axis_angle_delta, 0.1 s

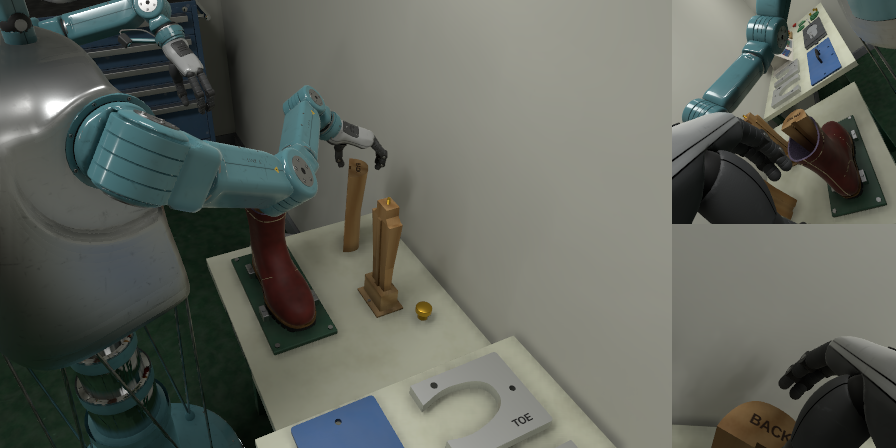R 652 -96 251, 28 12 -95, 61 -79 9, 71, tips 15 4 124, 21 90 125, 4 90 125. L 426 208 381, 1 -10 -99, 2 99 -10, 55, tips 15 -12 125, 21 -81 125, 4 -82 125. Base. Camera -214 -765 924, 60 51 -62, 66 -75 1

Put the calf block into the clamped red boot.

right position: 0.0 -0.1 -2.2; rotation: 0.68 -0.45 -0.57 0.1; gripper: 6.0; thumb: 0.0 0.6 0.0; index: 0.0 -0.5 0.0; middle: 0.0 -0.4 0.0
left position: 0.0 0.0 0.0; gripper: 5.5; thumb: 0.0 0.0 0.0; index: 0.0 0.0 0.0; middle: 0.0 0.0 0.0
base: 0.0 0.0 0.0
